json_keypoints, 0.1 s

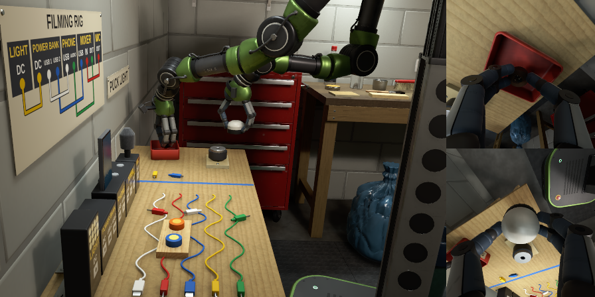R 471 -3 894, 0 0 -100, -100 7 0, 47, tips 0 -33 145, 12 32 146, -12 31 146. L 671 128 846, -5 3 -100, 78 -62 -6, 20, tips 0 17 143, 12 -18 146, -12 -22 146. Camera 89 1283 1232, 30 -91 -30, -94 -33 5
{"right": {"points": [471.5, -2.6, 1014.4, 504.9, -4.9, 894.4, 437.8, -0.1, 894.5], "thumb": [0.0, -32.8, 145.0], "index": [11.5, 32.2, 146.1], "middle": [-11.5, 31.0, 146.3]}, "left": {"points": [676.7, 124.1, 966.1, 686.7, 115.6, 845.2, 655.6, 140.3, 847.4], "thumb": [0.0, 16.9, 143.4], "index": [11.5, -17.7, 145.7], "middle": [-11.5, -22.3, 146.1]}}

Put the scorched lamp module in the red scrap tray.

{"right": {"points": [471.6, -2.6, 1014.4, 497.6, -4.4, 894.4, 445.3, -0.6, 894.5], "thumb": [0.0, -7.2, 137.8], "index": [11.5, 9.9, 139.5], "middle": [-11.5, 8.7, 139.6]}, "left": {"points": [676.7, 123.5, 949.3, 681.1, 119.6, 828.8, 661.6, 135.2, 830.1], "thumb": [0.0, -15.2, 124.4], "index": [11.5, 10.3, 131.7], "middle": [-11.5, 7.7, 132.1]}}
